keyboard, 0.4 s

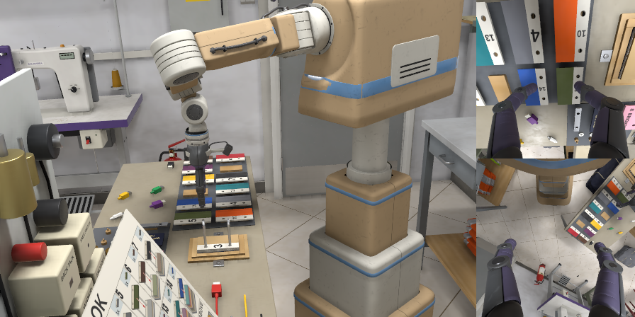R 154 96 1488, 0 100 0, -79 0 -61, 126, tips 0 -74 146, 0 74 147. L -125 561 1136, 0 100 -1, 4 -1 -100, 61, tips 0 39 146, 0 -38 146. Base. Camera 623, -2 38 93, 100 6 0

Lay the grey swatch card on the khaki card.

R> d1 L> d68 f8 w41
